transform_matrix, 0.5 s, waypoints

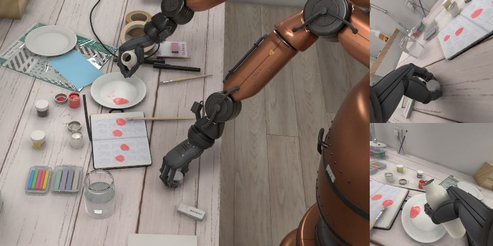R 698 -234 68, 5 54 -84, 99 -12 -1, 0, tips 14 37 100, 18 43 104, 5 37 100, -10 40 100. L 548 56 12, 0 0 -100, -81 -58 0, 23, tips 13 -22 104, 18 -56 105, 4 -58 105, -10 -53 102. Camera 538 1021 1111, 0 -72 -69, -100 -6 6
right matrix: 0.104 0.993 0.052 0.698 0.836 -0.116 0.537 -0.234 0.539 -0.013 -0.842 0.068; gripper: 0.000; thumb: 0.014 0.037 0.100; index: 0.018 0.043 0.104; middle: 0.005 0.037 0.100; ring: -0.010 0.040 0.100
left matrix: 0.582 -0.813 -0.005 0.548 -0.813 -0.582 0.001 0.056 -0.004 0.003 -1.000 0.012; gripper: 0.023; thumb: 0.013 -0.022 0.104; index: 0.018 -0.056 0.105; middle: 0.004 -0.058 0.105; ring: -0.010 -0.053 0.102

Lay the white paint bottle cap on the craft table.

right matrix: 0.128 0.990 0.065 0.721 0.900 -0.143 0.411 -0.265 0.416 0.006 -0.909 0.064; thumb: 0.018 0.063 0.084; index: 0.016 0.024 0.094; middle: 0.004 0.035 0.099; ring: -0.010 0.039 0.100
left matrix: 0.576 -0.817 -0.008 0.546 -0.817 -0.576 -0.001 0.056 -0.003 0.007 -1.000 0.004; gripper: 0.008; thumb: 0.014 -0.037 0.100; index: 0.017 -0.049 0.103; middle: 0.004 -0.052 0.104
